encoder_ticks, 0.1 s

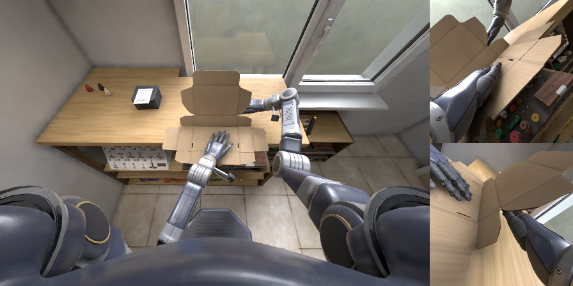R joints 11 48 3 44 52 -86 -84, 619 -148 801, 10 29 -95, 32 90 30, 28, tips 55 104 75, 26 141 100, 5 153 102, -18 145 97, -40 121 88. L joints 37 -19 -62 103 -19 -35 2, 427 -25 753, 34 -12 -93, -87 33 -37, 29, tips 56 -104 74, 27 -143 98, 4 -153 102, -18 -144 99, -40 -124 84. Torso joints 530. Base. Head 0 58. Camera 100 0 1377, 53 0 -85, 0 -100 0
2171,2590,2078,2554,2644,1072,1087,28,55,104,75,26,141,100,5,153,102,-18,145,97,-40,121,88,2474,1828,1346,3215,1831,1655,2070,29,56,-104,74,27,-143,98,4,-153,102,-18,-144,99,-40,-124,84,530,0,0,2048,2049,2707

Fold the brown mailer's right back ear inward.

2224,2616,2083,2519,2631,1055,1069,28,57,104,75,27,143,97,4,154,102,-18,145,97,-39,123,85,2496,1849,1316,3200,1841,1602,2082,14,56,-104,74,26,-138,102,5,-143,112,-17,-137,107,-40,-124,84,529,0,0,2048,2047,2707
